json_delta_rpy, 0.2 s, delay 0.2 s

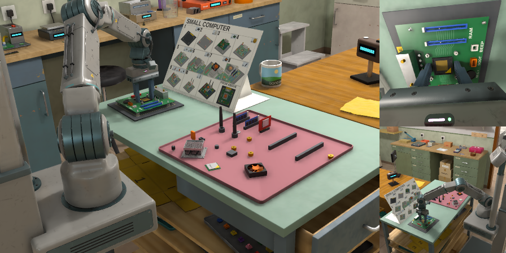R 462 454 35, 0 0 -100, -100 -4 0, 49. Base. Camera -265 -983 626, 49 77 -41, 83 -56 -6

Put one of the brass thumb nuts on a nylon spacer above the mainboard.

{"arm": {"position": {"x": 1.5, "y": -10.9, "z": 25.6}, "rotation": {"roll": -0.1, "pitch": 0.1, "yaw": 2.0}}}
